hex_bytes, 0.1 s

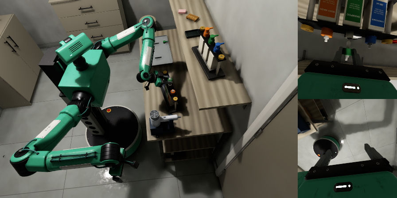R -221 919 234, 0 100 0, -11 0 -99, 110. L 41 1037 853, 83 51 20, -22 -1 97, 32. Base. Camera 1250, -8 82 56, 99 10 0

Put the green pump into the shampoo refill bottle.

800800800800800800000800800800800800800C34800800800
